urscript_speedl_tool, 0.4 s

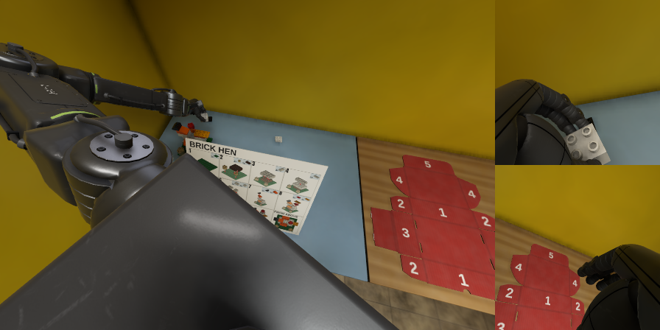R 518 230 31, 0 100 0, 65 0 76, 81, tips 13 -10 103, 18 89 104, 3 90 105, -11 90 102, -24 88 86. L -189 545 536, 33 94 6, 18 0 -98, 27, tips 13 -19 104, 20 -58 105, 5 -59 105, -8 -35 47, -18 -35 43. Base. Head 40 61. Camera 1520, 0 88 48, 100 0 0

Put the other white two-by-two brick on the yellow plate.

speedl(in_tool([0.000, 0.001, 0.000, 0.00, 0.00, 0.00]), a=5) # right
rq_move(0) # right
set_thumb([0.000, 0.000, 0.000]) # right
set_index([0.000, 0.000, 0.000]) # right
set_middle([0.000, 0.000, 0.000]) # right
set_ring([0.000, 0.000, 0.000]) # right
set_little([0.000, 0.000, 0.000]) # right
speedl(in_tool([-0.047, 0.100, -0.018, -0.22, 0.01, 0.59]), a=5) # left
rq_move(216) # left
set_thumb([0.000, 0.000, 0.000]) # left
set_index([0.000, 0.000, 0.000]) # left
set_middle([0.000, 0.000, 0.000]) # left
set_ring([0.000, 0.000, 0.000]) # left
set_little([0.000, 0.000, 0.000]) # left
set_base([0.000, 0.000, 0.000])
set_head([0.00, 0.00])
